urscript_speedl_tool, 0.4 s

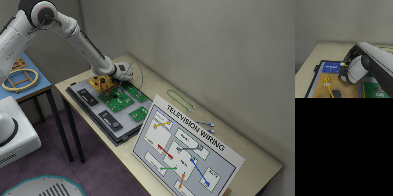R -166 934 1217, -25 85 46, 90 3 43, 1, tips 25 49 154, 26 82 156, 9 63 93, -14 60 82, -31 58 75. Base. Camera 967, 0 67 74, 100 0 0

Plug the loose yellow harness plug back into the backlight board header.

speedl(in_tool([0.005, 0.002, -0.006, 0.00, 0.00, 0.00]), a=5)
rq_move(255)
set_thumb([0.001, 0.002, 0.000])
set_index([0.001, 0.000, -0.002])
set_middle([-0.002, 0.002, -0.001])
set_ring([0.000, 0.002, 0.001])
set_little([0.001, 0.002, 0.001])
set_base([0.000, 0.000, 0.000])
